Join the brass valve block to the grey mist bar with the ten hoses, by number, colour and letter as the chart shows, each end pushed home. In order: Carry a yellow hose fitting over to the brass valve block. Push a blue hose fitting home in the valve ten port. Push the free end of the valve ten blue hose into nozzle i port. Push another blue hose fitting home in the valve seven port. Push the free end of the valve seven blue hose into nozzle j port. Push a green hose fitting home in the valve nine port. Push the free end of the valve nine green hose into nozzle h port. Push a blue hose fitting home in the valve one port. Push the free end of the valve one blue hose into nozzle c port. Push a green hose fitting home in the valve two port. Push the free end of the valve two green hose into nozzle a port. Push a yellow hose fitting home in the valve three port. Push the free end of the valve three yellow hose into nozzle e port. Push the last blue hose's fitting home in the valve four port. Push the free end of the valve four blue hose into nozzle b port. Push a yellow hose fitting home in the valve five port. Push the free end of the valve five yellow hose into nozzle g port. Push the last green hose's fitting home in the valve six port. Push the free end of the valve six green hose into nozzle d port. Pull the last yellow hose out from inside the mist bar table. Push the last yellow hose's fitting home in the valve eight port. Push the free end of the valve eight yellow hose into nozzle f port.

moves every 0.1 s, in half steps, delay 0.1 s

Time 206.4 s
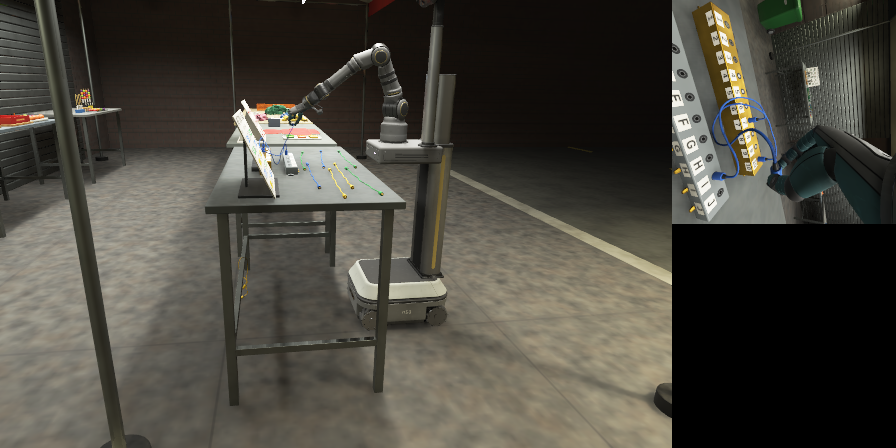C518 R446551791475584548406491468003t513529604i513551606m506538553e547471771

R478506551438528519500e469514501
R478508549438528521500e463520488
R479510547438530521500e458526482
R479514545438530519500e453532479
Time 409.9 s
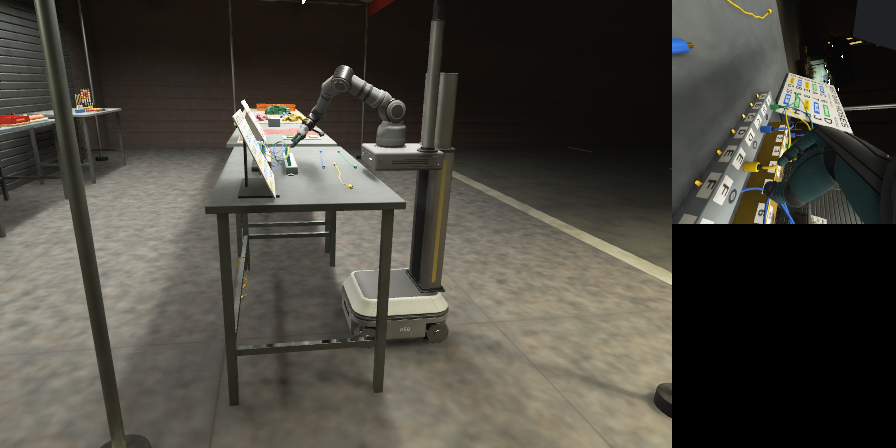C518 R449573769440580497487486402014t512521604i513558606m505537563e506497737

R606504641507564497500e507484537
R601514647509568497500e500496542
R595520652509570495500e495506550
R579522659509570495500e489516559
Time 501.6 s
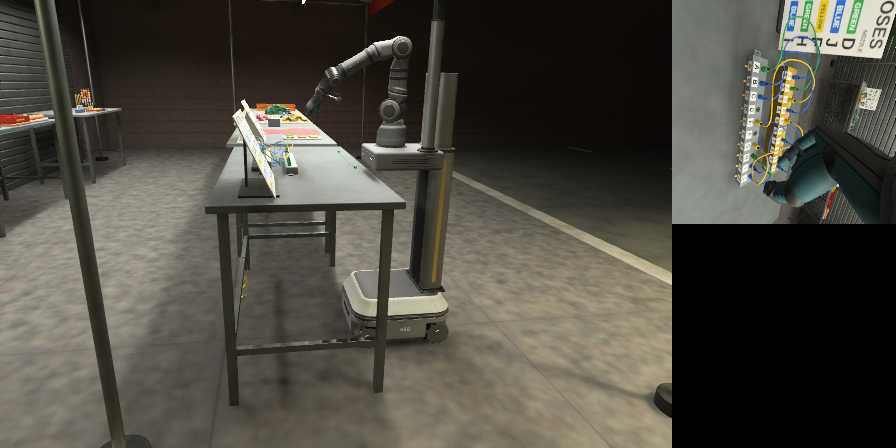C518 R471538761494568573413532463013t513521604i513558606m505536562e566465740

R490452474477540547500e537516441
R491468480481530536500e526516451
R494480487488520525500
hold
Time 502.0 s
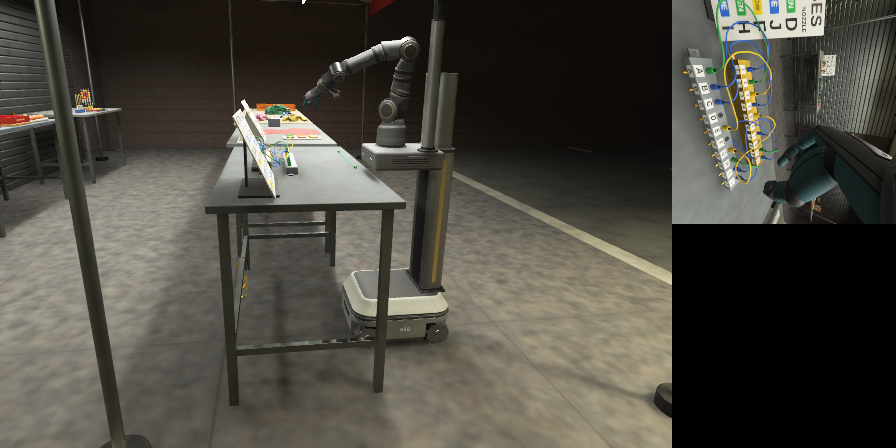C518 R470530757491576565402504481013t513521604i513558606m505536562e573468731

hold
R498498500498502502500
hold
hold
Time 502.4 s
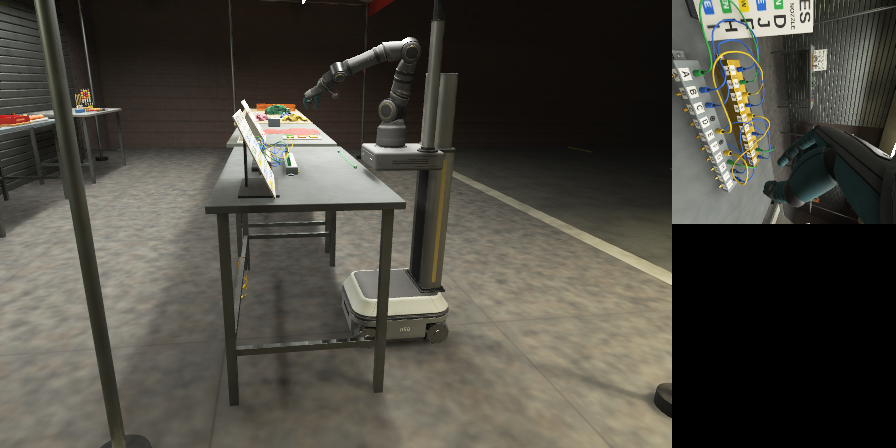C518 R469529756490576564401500484013t513521604i513558606m505536562e574469728

hold
hold
Re500506476
Re501514456
Re499522437
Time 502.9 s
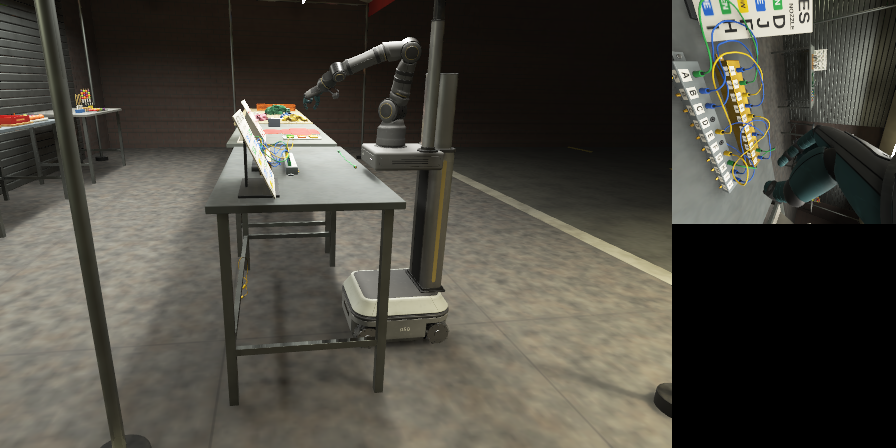C518 R469529756490577563401500484013t513521604i513558606m505536562e574469728

Re496528433
Re494530432
Re494532434
Re491534436
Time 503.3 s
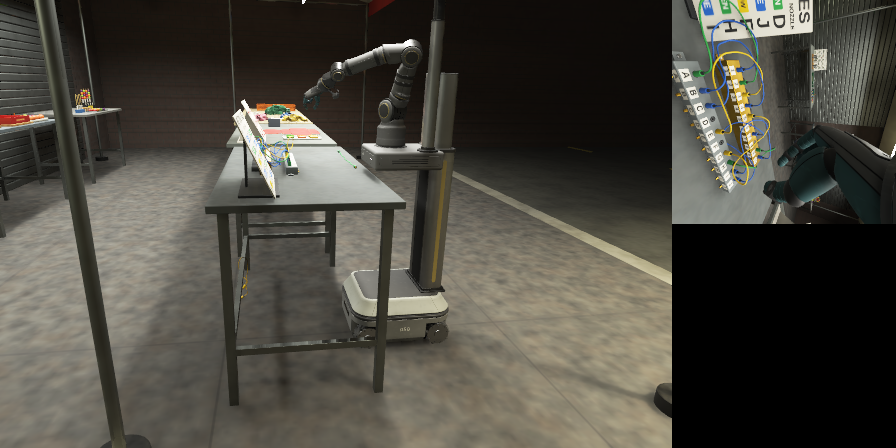C518 R469529756490577563401500484013t513521604i513558606m505536562e574472718

Re489538436
Re487542435
Re483548435
R498500502e480554432
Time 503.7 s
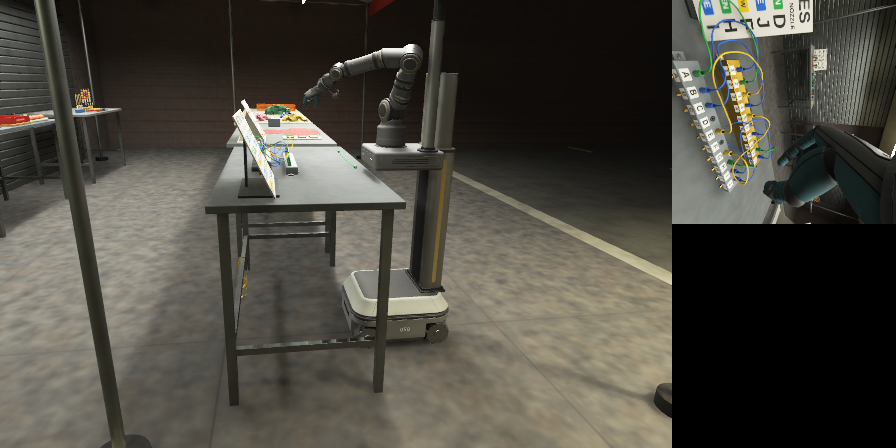C518 R469529756490577563401500484013t513521604i513558606m505536562e573478709

Re476560432
Re468572429
Re463584426
Re454596428
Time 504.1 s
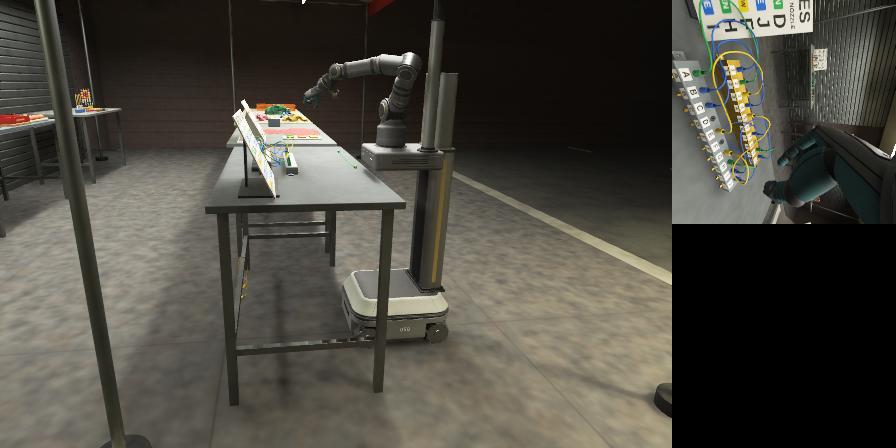C518 R469529756490577564401500484013t513521604i513558606m505536562e569487698

R497494506e459574447
R500486516e471536475
R502488553
R503496602
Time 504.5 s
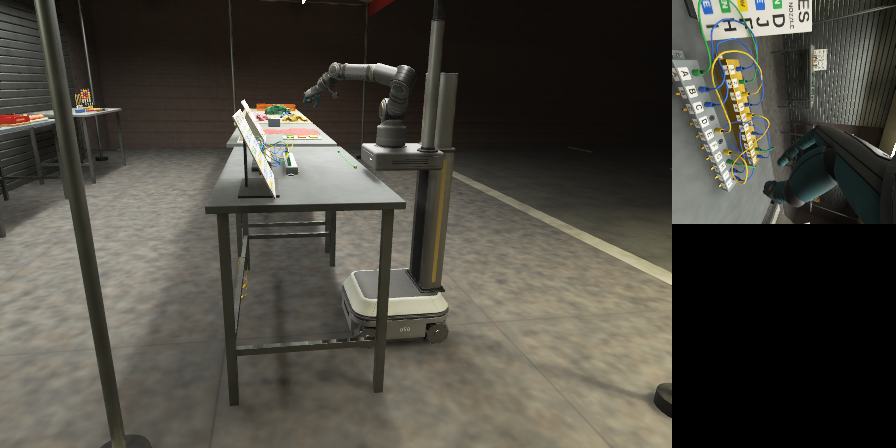C518 R469528757490576564401500484013t513521604i513558606m505536562e563499689

R505514642e454400578
R503534666e447380611
R504548675e448374646
R504560677e460374686
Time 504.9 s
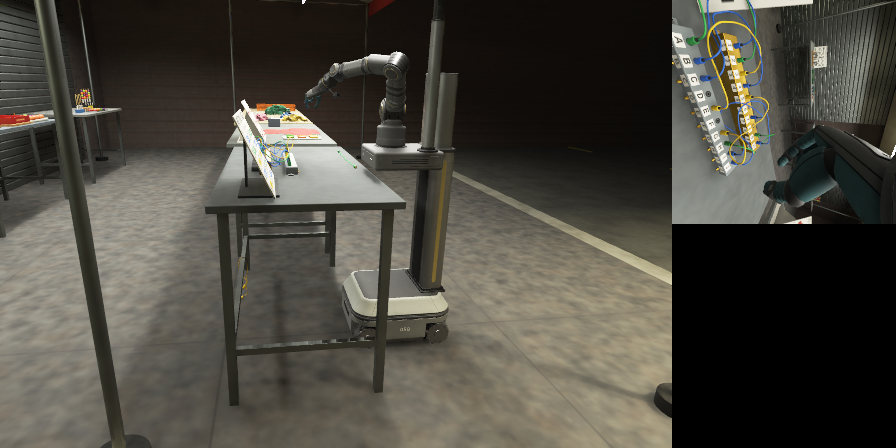C518 R470529774490577563401500484013t513521604i513558606m505536562e557486698

R504564679e480388728
R504566677502500500500
R506560663
R509560639502500498500e546486748
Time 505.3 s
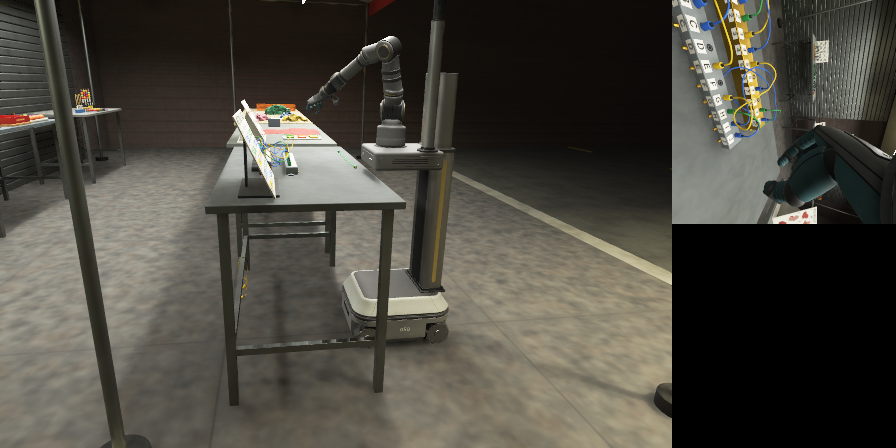C518 R470540804489577563401500483013t513521604i513558606m505536562e552468729

R510550619e558518717
R513544613e557538687
R521546629e545550656
R535560643e530560634
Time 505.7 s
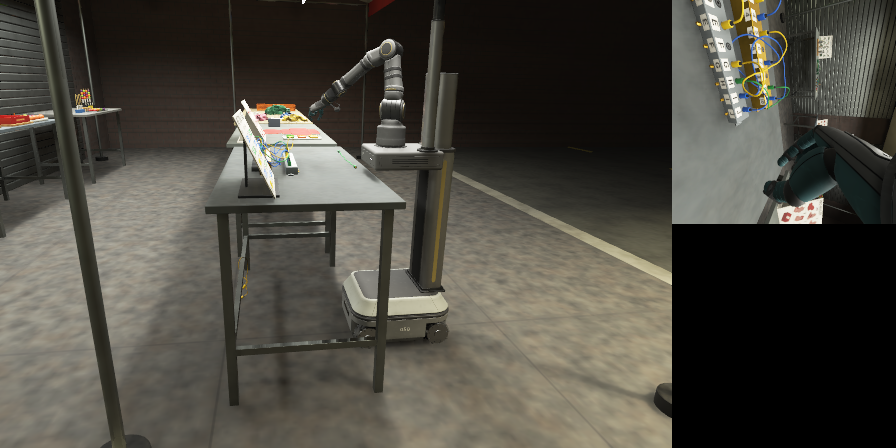C518 R471548823490577563401501484013t513521604i513558606m505536562e559468764

R550574653e526568621
R562582653
R575584649
R584586642e538578587
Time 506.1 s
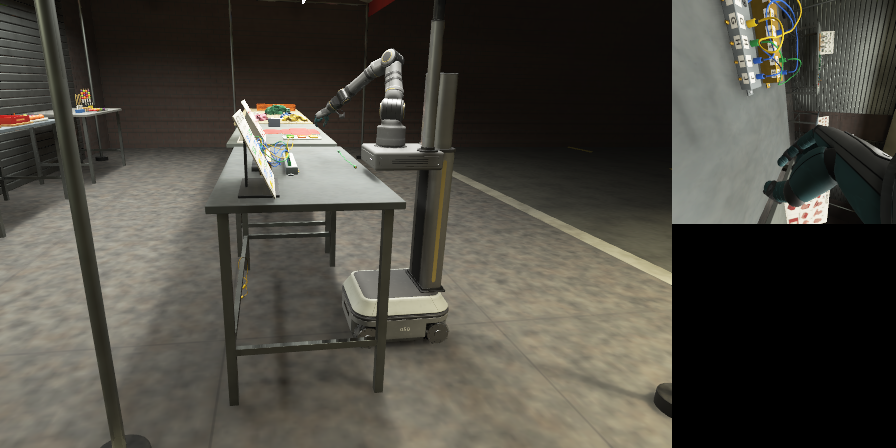C518 R479558846490577563401501484013t513521604i513558606m505536562e563477784

R591586637
R593588633
R592592629
R584590616
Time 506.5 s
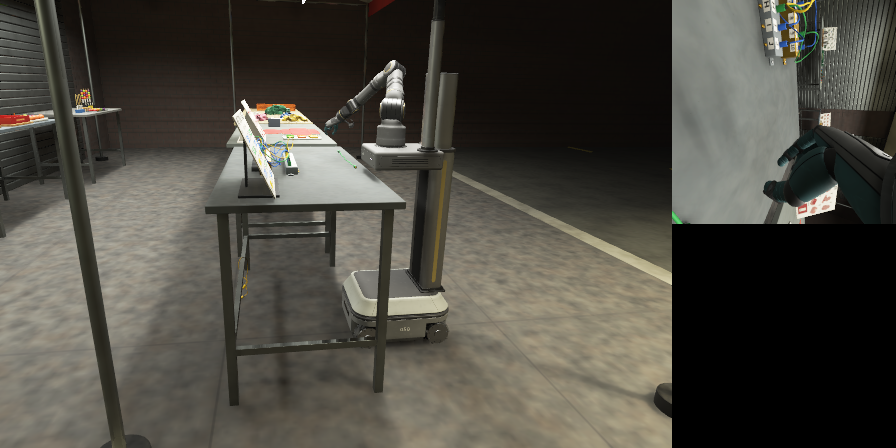C518 R492571868490577563401501483013t513521604i513558606m505536562e568489797

R567582593
R547566566
R528548541
R513532522
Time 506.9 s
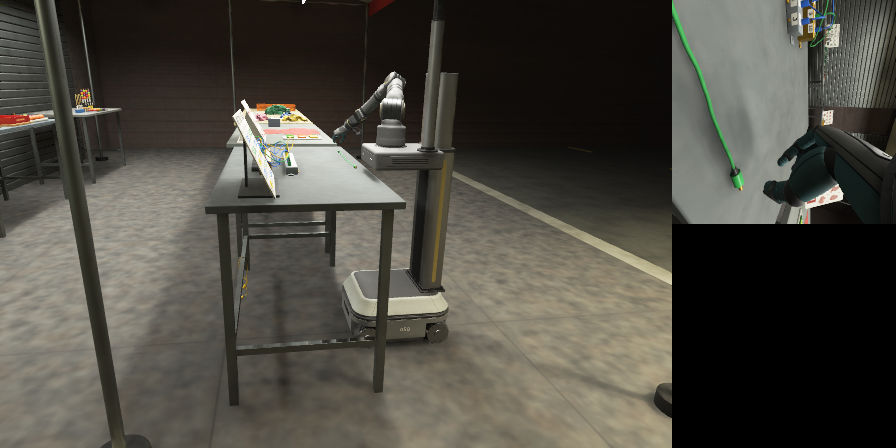C518 R502584882490577563401501483013t513521604i513558606m505536562e569501805

R504516511
hold
hold
hold
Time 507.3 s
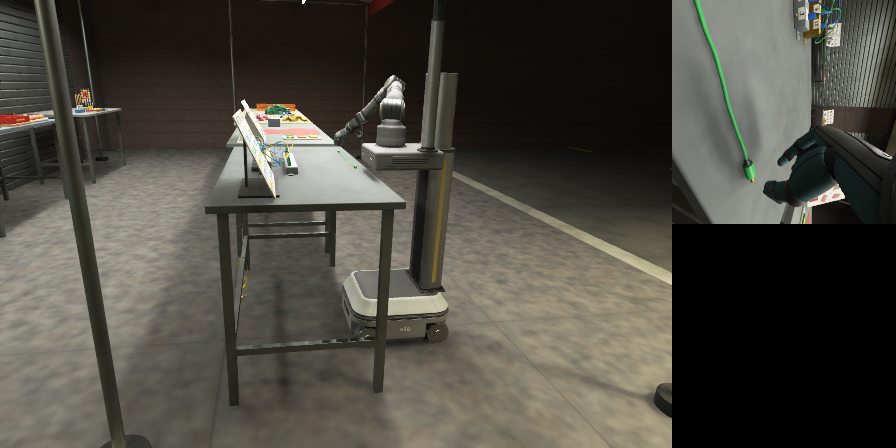C518 R503587884490576564401501484013t513521604i513558606m505536562e570505807

hold
hold
hold
R496498497
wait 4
R498510498
R500524498
R500538500
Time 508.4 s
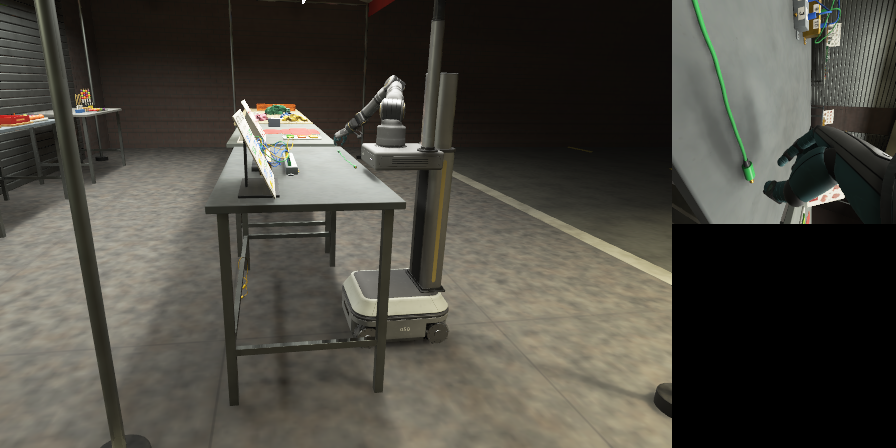C518 R503587884490576564401501484013t513521604i513558606m505536562e570505807

R500546502
R499544504
R499538504
R499530504
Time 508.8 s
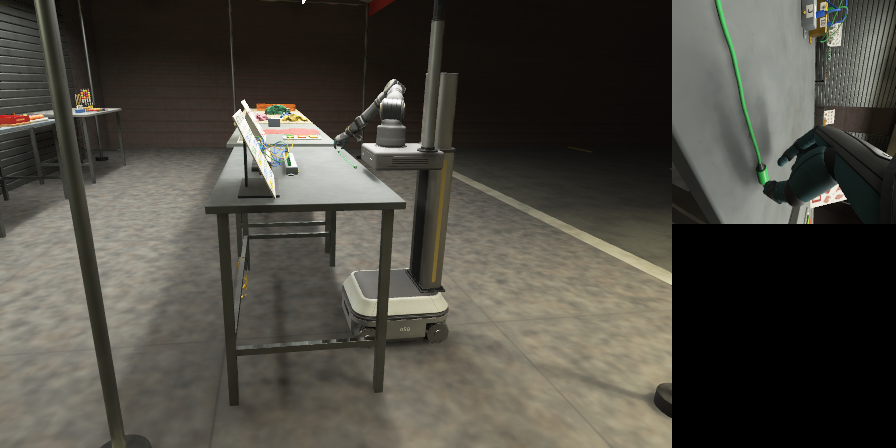C518 R503593884490576564401501484013t513521604i513558606m505536562e570510808

R498522502
hold
R498506500
R498502500
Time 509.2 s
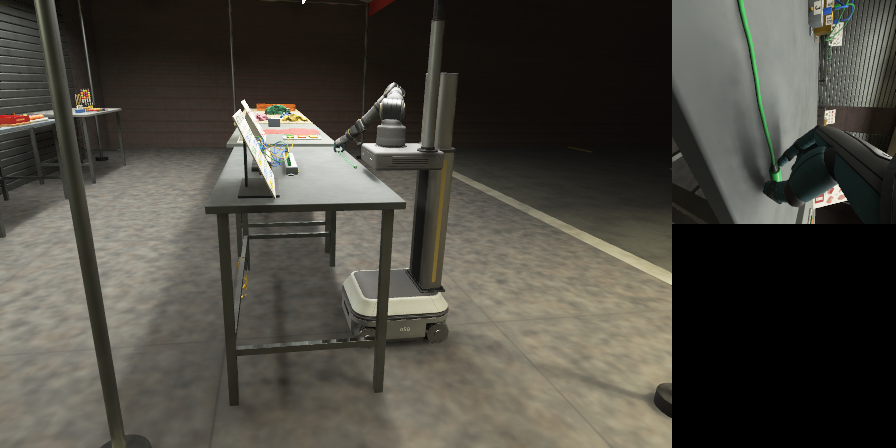C518 R503597885490576564401501484013t513521604i513558606m505536562e570514809

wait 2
R498502500t500503500i500496500
Rt500505500i500494500
R498504500
Rt500505500i501493500
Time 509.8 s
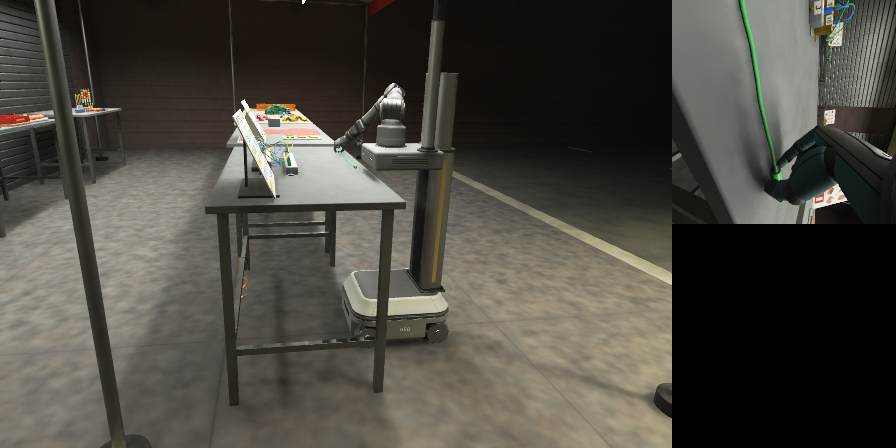C518 R503597885490576564401501484009t512524605i512555606m505536562e570514809

Rt500504500i501492499
Rt500505500i501491499
R500502500498500500500t500505500i501490499
R500496500t500503499i501493498
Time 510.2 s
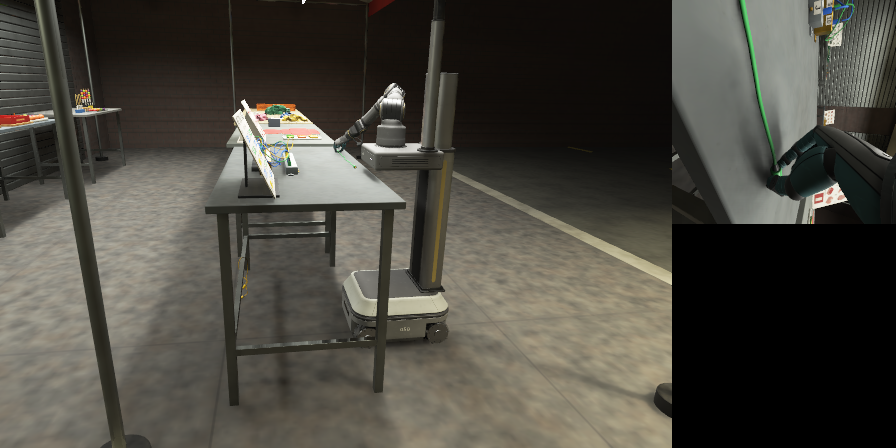C518 R503597885489576564401500483003t513528605i513552607m505536562e570514810

R500486502t501508497i502488495m500500499
R500474500t502515494i503483492m501500497
R498462500t502513495i502488495
R498458498t501509497i501493498m500500497
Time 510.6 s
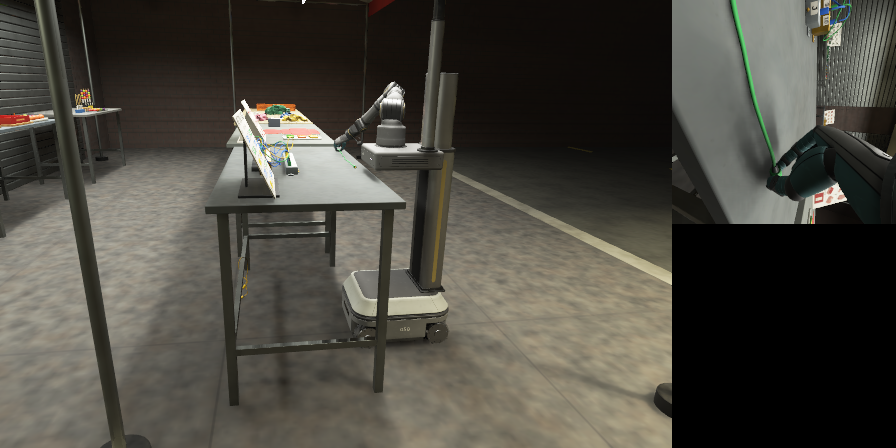C518 R503595885489577563401500483002t513528605i513549605m505536560e570513809

R498466500m500500497
hold
Rt501508498m500500497
hold
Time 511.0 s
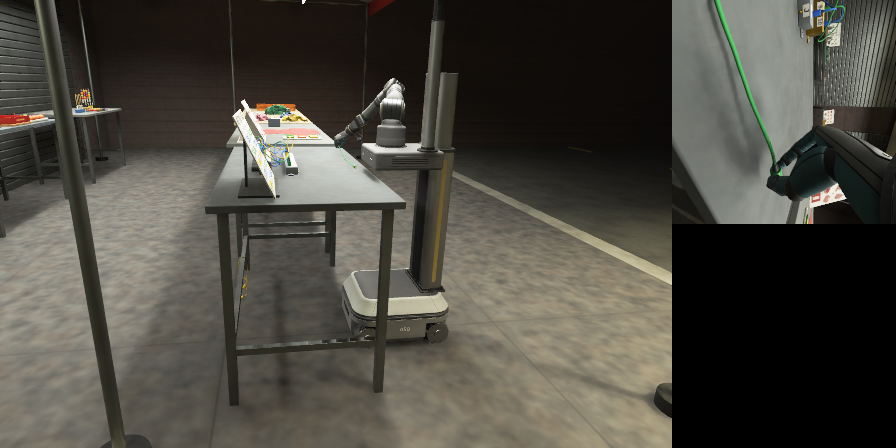C518 R503590885490577563401500484002t513528604i513550606m506537557e569509808

hold
R495488493t501509497i501491497m500500498
R489476482t501510497
R473456447497504504500i501490497m500501498
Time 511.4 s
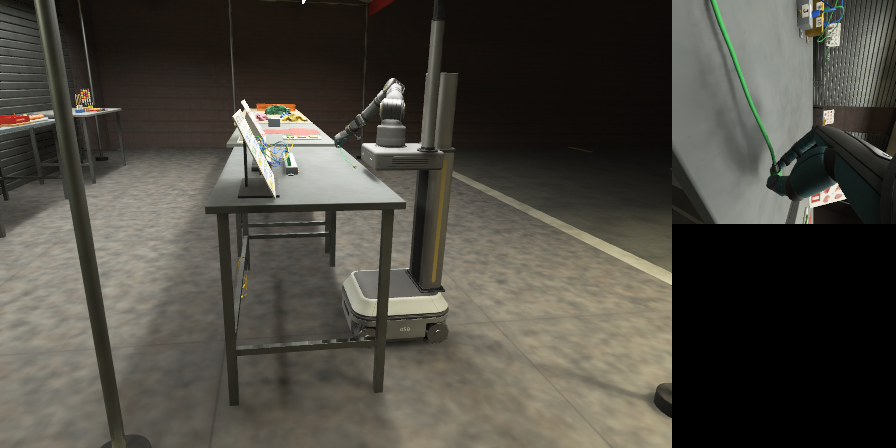C518 R503590885490577563401500483002t513528604i513550606m505537555e569509808

R459442411493510509500i502490497
R448438375483518516500m500501499
R441442354475526520500t501512497i502488496
R440454347468534527500t502514496i502486495
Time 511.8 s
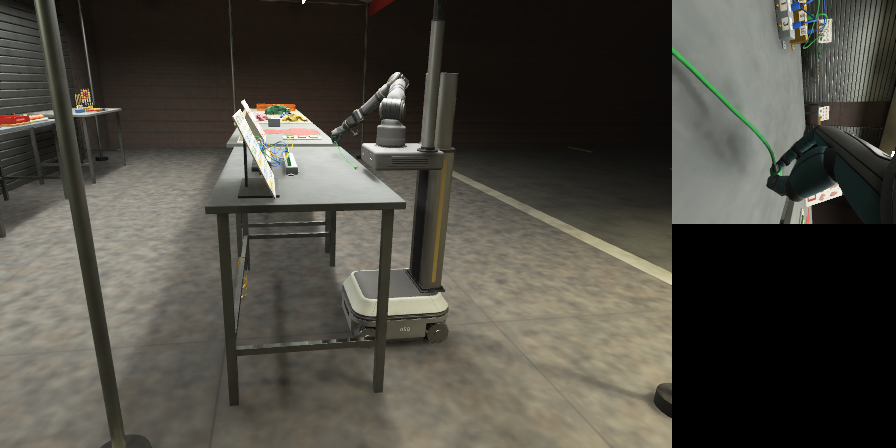C518 R497582872489579560401495489003t513528604i514550606m505538553e573501804

R440460345463540533500t502516495i502484494
R444464350460542537500t502517493i503482492
R445464356458544538500t503519492i504480491e568584506
R444464362458544538500t503520492e547594513
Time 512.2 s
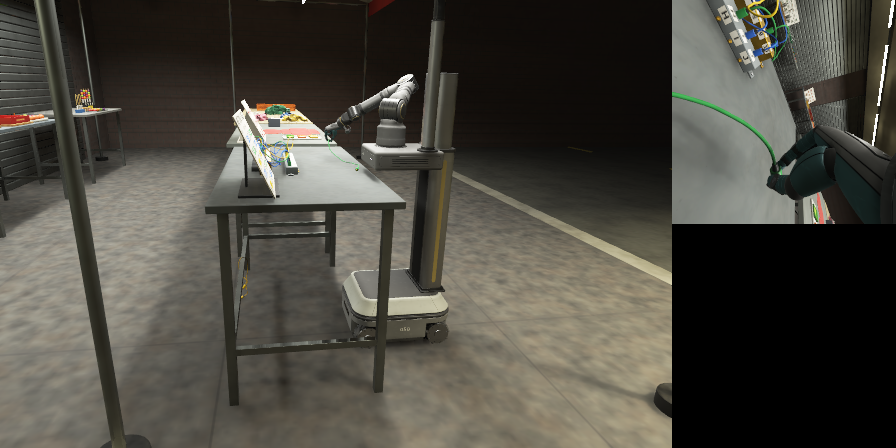C518 R488576848487588546403479513002t513529604i513549606m506538553e585504801

R441466366458546538500e523596520
R435466369458546538500e494592527
R428468372458546538500e460590535
R419468377458546538500e431582540
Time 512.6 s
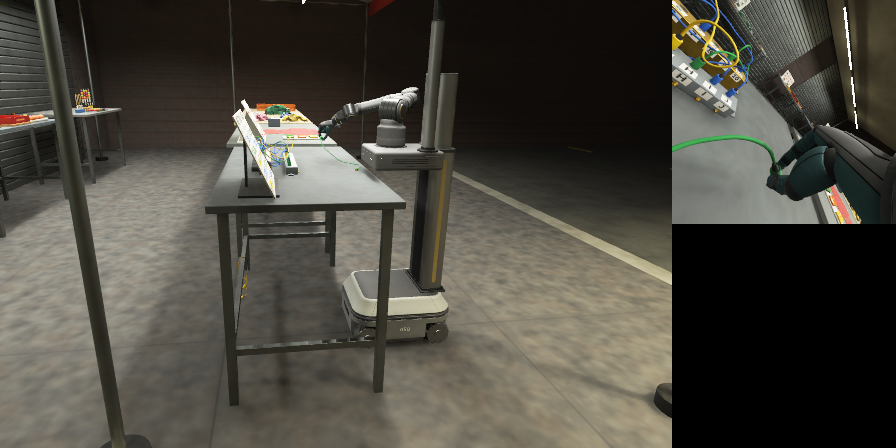C518 R479571826478593530415466541002t513529604i513549606m506538553e590518804

R411470381458546538500
R404472386458546538500
R397474392458546538500e356564529
R390474399458546538500e340560514
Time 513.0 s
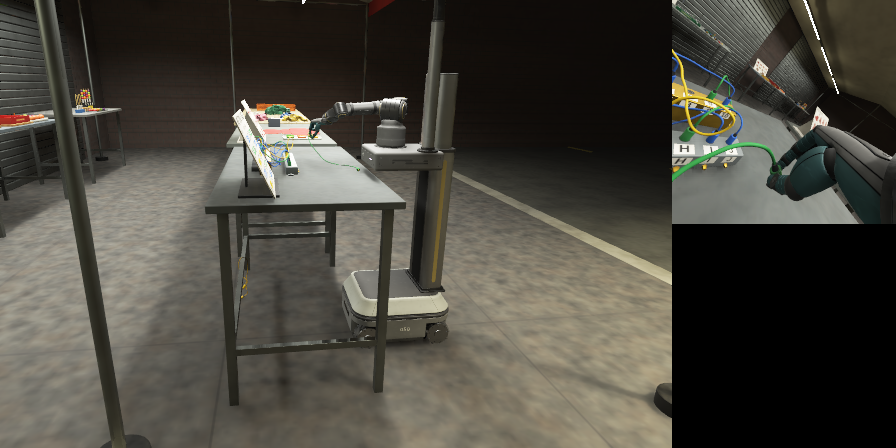C518 R468567810466593517433464565002t513529604i513549606m506538553e578529810

R385474404458546538500e331560497
R380474409458546538500e331550481
R378476411458548538500e330542462
R378478411458548538500
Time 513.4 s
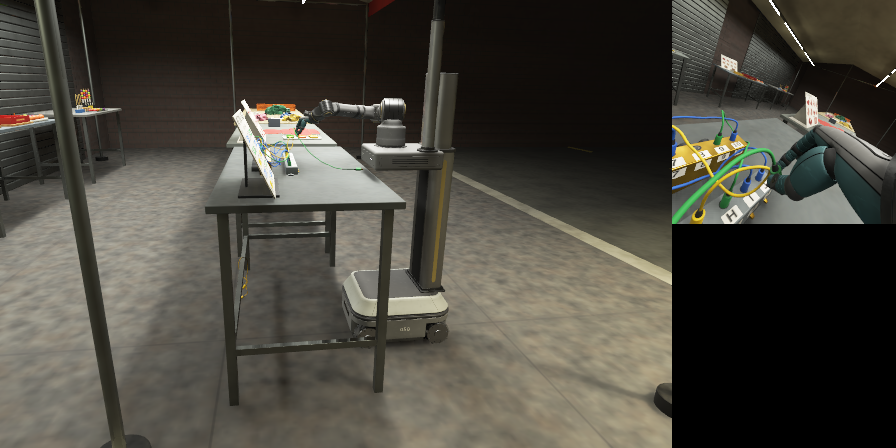C518 R448562793449586506461471588002t513529604i513549606m506538553e553538811

R376480409458546538500e342506434
R373484406460546538500e348496419
R371494404460544538500e359498404
R382528408465538533500e379504401
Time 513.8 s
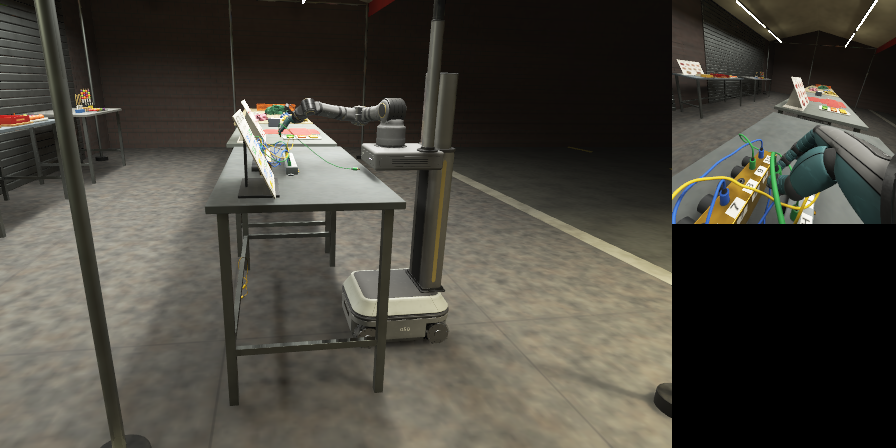C518 R431559781436577502486486598002t513529604i513549606m506538553e528541802

R403564419472530528500e408514409
R438586444481520519500e443518435
R466586469490512513500e471512463
R486568488e488506484
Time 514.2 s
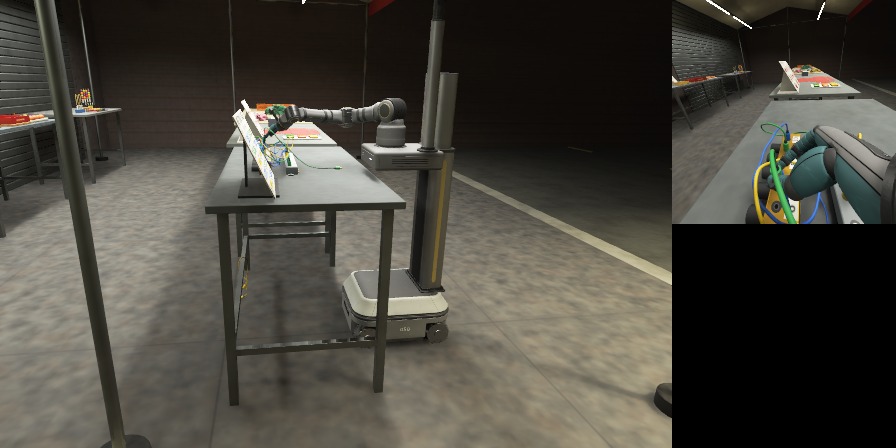C518 R415566768425567503505502600002t513529604i513549606m506538553e512542788

R496548497e495498495
R498526500t502518493i503484493
R500512500t500511497i502487496m500500499
Rt501509497i502489496
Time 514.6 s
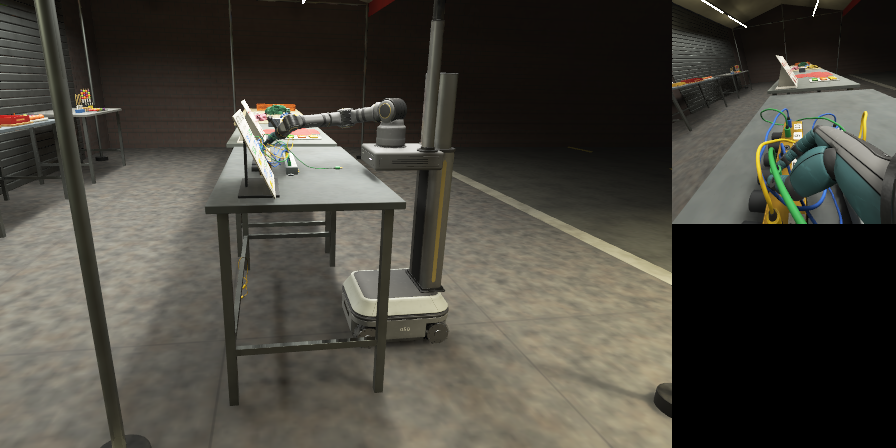C518 R413575766424564503508504600002t513529604i513549605m506538553e510543786

hold
Rt501510497
hold
hold
